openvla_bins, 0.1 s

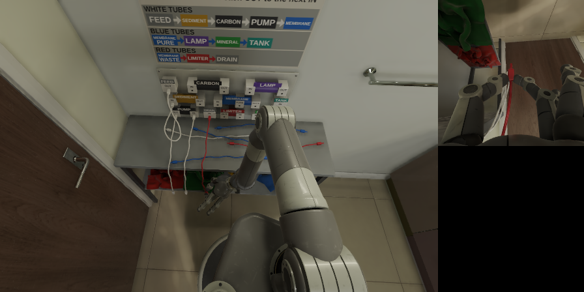R -61 248 1143, -64 37 67, -13 81 -57, 7, tips 0 -17 174, 30 105 172, 0 14 178, -30 104 172. Base. Head 22 60. Camera 1780, 0 -50 -86

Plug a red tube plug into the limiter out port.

133 122 113 131 138 118 0 128 128 128 128 128 127 128 128 128 128 126 128 128 128 128 128 128
